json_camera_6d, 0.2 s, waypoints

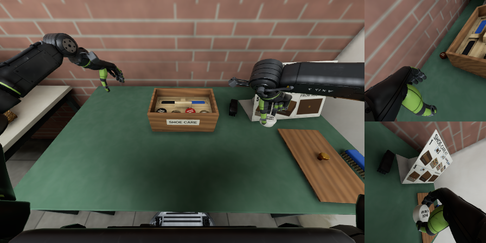R 334 -19 475, 27 81 52, 73 -52 44, 43, tips 15 17 124, 24 74 125, 6 75 126, -10 42 56, -22 42 51. L -330 -182 595, 0 66 75, -42 68 -60, 75, tips 15 -2 125, 21 -92 125, 4 -92 125, -13 -92 122, -27 -92 108. Base. Head 0 49. Camera 530, 0 -66 -75
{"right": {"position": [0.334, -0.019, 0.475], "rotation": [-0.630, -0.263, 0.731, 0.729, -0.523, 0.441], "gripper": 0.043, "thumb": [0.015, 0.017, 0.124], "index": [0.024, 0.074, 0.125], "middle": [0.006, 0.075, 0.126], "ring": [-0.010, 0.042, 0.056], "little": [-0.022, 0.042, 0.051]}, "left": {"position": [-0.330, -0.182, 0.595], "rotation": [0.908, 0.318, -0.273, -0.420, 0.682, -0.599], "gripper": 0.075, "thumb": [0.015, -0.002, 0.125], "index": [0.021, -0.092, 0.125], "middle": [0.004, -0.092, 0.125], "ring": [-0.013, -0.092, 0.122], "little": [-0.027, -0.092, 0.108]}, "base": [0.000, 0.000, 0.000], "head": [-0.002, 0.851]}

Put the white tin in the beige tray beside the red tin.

{"right": {"position": [0.289, -0.039, 0.489], "rotation": [-0.648, -0.256, 0.718, 0.711, -0.541, 0.449], "gripper": 0.028, "thumb": [0.016, 0.035, 0.121], "index": [0.023, 0.065, 0.124], "middle": [0.006, 0.066, 0.123], "ring": [-0.010, 0.042, 0.057], "little": [-0.021, 0.042, 0.051]}, "left": {"position": [-0.330, -0.181, 0.596], "rotation": [0.908, 0.318, -0.274, -0.420, 0.682, -0.599], "gripper": 0.075, "thumb": [0.015, -0.002, 0.125], "index": [0.021, -0.092, 0.125], "middle": [0.004, -0.092, 0.125], "ring": [-0.013, -0.093, 0.122], "little": [-0.028, -0.094, 0.108]}, "base": [0.000, 0.000, 0.000], "head": [-0.002, 0.851]}
